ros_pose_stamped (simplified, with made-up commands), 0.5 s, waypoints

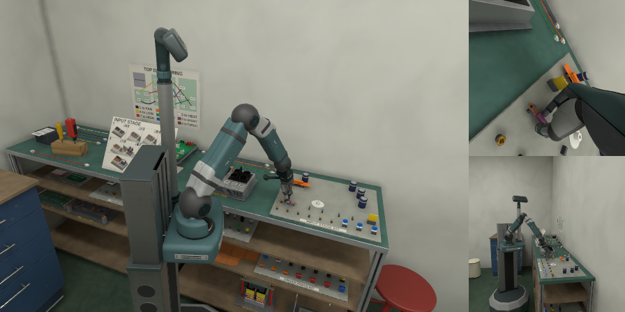R 459 351 30, 17 -31 -94, 33 91 -25, 7, tips 15 31 124, 15 62 126, 7 43 74. Base. Camera 180 -843 867, 1 89 -45, 100 1 4
pose: {position: {x: 0.4592, y: 0.3509, z: 0.0296}, orientation: {x: 0.153, y: 0.972, z: -0.143, w: 0.109}}
gripper: {position: 0.0069}
thumb: {thumb_x: 0.0150, thumb_y: 0.0309, thumb_z: 0.1243}
index: {index_x: 0.0153, index_y: 0.0623, index_z: 0.1258}
middle: {middle_x: 0.0067, middle_y: 0.0434, middle_z: 0.0739}
base: {forward: 0.0000, left: 0.0000, turn_left: 0.000}

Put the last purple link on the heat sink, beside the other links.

pose: {position: {x: 0.4589, y: 0.3504, z: 0.0296}, orientation: {x: 0.152, y: 0.972, z: -0.143, w: 0.109}}
gripper: {position: 0.0000}
thumb: {thumb_x: 0.0153, thumb_y: 0.0367, thumb_z: 0.1243}
index: {index_x: 0.0165, index_y: 0.0538, index_z: 0.1242}
base: {forward: 0.0000, left: 0.0000, turn_left: 0.001}
